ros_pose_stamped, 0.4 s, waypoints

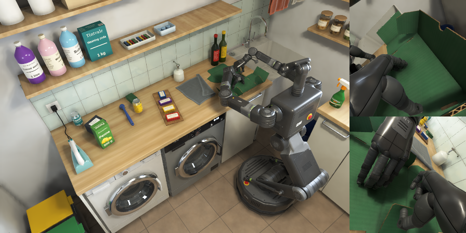R 646 -153 45, 9 8 -99, 27 96 10, 31, tips 17 15 107, 16 78 108, 6 44 74, -10 40 66, -21 40 59. L 548 -71 15, 1 -2 -100, 2 100 -2, 96, tips 16 9 123, 21 -106 124, 4 -107 125, -13 -107 121, -28 -104 102. Base. Camera -590 1220 1401, 61 -35 -72, -56 -82 -8
right_pose: {position: {x: 0.6462, y: -0.1527, z: 0.0450}, orientation: {x: 0.137, y: 0.989, z: 0.047, w: 0.041}}
right_gripper: {position: 0.0314}
right_thumb: {thumb_x: 0.0169, thumb_y: 0.0147, thumb_z: 0.1073}
right_index: {index_x: 0.0158, index_y: 0.0785, index_z: 0.1076}
right_middle: {middle_x: 0.0061, middle_y: 0.0436, middle_z: 0.0744}
right_ring: {ring_x: -0.0096, ring_y: 0.0402, ring_z: 0.0661}
right_little: {little_x: -0.0214, little_y: 0.0395, little_z: 0.0593}
left_pose: {position: {x: 0.5482, y: -0.0708, z: 0.0154}, orientation: {x: 0.009, y: 1.000, z: -0.011, w: 0.005}}
left_gripper: {position: 0.0960}
left_thumb: {thumb_x: 0.0163, thumb_y: 0.0086, thumb_z: 0.1225}
left_index: {index_x: 0.0214, index_y: -0.1059, index_z: 0.1242}
left_middle: {middle_x: 0.0040, middle_y: -0.1070, middle_z: 0.1251}
left_ring: {ring_x: -0.0125, ring_y: -0.1070, ring_z: 0.1214}
left_little: {little_x: -0.0278, little_y: -0.1044, little_z: 0.1021}
base: {forward: 0.0000, left: 0.0000, turn_left: 0.000}

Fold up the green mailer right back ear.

right_pose: {position: {x: 0.6473, y: -0.1371, z: 0.0153}, orientation: {x: 0.138, y: 0.988, z: 0.049, w: 0.041}}
right_gripper: {position: 0.0313}
right_thumb: {thumb_x: 0.0159, thumb_y: 0.0147, thumb_z: 0.1073}
right_index: {index_x: 0.0164, index_y: 0.0789, index_z: 0.1078}
right_middle: {middle_x: 0.0060, middle_y: 0.0436, middle_z: 0.0747}
right_ring: {ring_x: -0.0096, ring_y: 0.0403, ring_z: 0.0662}
right_little: {little_x: -0.0210, little_y: 0.0394, little_z: 0.0597}
left_pose: {position: {x: 0.5472, y: -0.0704, z: 0.0064}, orientation: {x: 0.010, y: 1.000, z: 0.001, w: 0.001}}
left_thumb: {thumb_x: 0.0162, thumb_y: 0.0068, thumb_z: 0.1230}
left_index: {index_x: 0.0212, index_y: -0.1066, index_z: 0.1243}
left_middle: {middle_x: 0.0032, middle_y: -0.1080, middle_z: 0.1259}
left_ring: {ring_x: -0.0130, ring_y: -0.1067, ring_z: 0.1216}
left_little: {little_x: -0.0277, little_y: -0.1041, little_z: 0.1025}
base: {forward: 0.0000, left: -0.0001, turn_left: 0.000}
